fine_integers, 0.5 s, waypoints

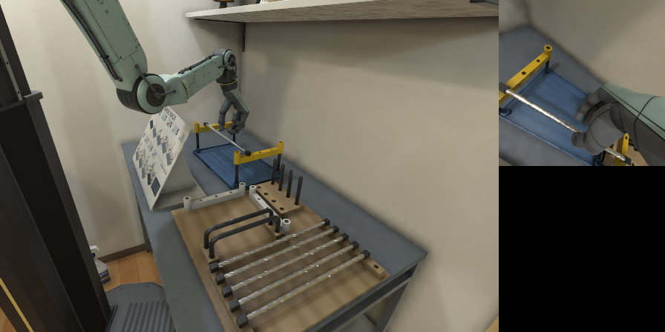R 411 408 181, -35 -14 -92, 85 36 -38, 24, tips 19 34 149, 31 78 150, 8 77 150, -13 48 80. Base. Camera 365 -568 524, 13 88 -46, 99 -12 5
41099,40838,18130,-15996,-23987,4751,2417,1937,3423,14856,3082,7759,15016,837,7741,14983,-1330,4840,7962,0,0,0

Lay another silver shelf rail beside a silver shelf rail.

45048,31302,21164,-18854,-20749,4489,1852,1986,3989,14706,3031,7403,14915,837,7485,14932,-1330,4840,7868,15,0,0
